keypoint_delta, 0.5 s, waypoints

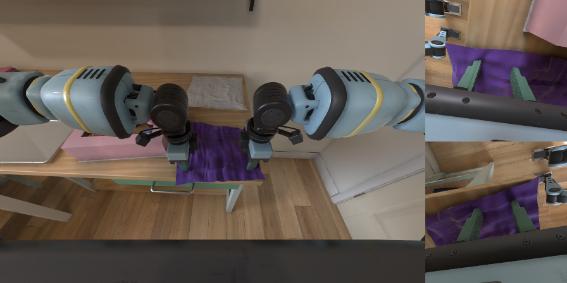R 115 390 235, -1 100 0, 0 0 -100, 50. L -83 390 230, 1 100 0, -2 0 100, 50. Base. Head 0 52. Camera 403, 0 79 62, 100 0 0

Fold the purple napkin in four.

R500502474499500504500500495 L499502474500500505500500496 B500500500 E500500
